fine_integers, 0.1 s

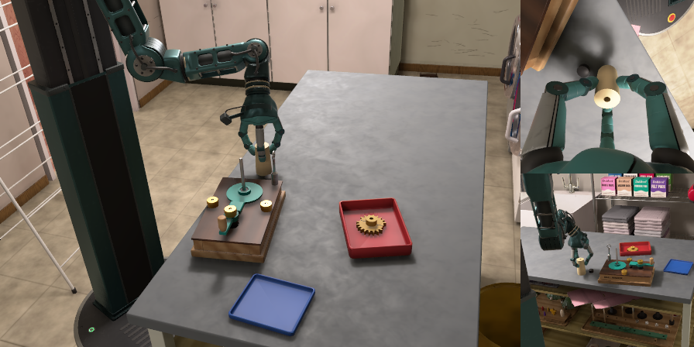R 373 196 61, 0 0 -100, -67 74 0, 31, tips 0 -24 152, 21 12 152, -21 12 151. Base. Camera 1246 -664 747, -61 59 -52, 73 68 -7
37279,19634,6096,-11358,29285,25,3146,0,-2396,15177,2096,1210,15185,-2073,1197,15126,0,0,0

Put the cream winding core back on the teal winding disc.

37328,19590,7088,-11357,29282,26,1646,0,-1274,14722,555,344,14434,-782,402,14527,6,0,0
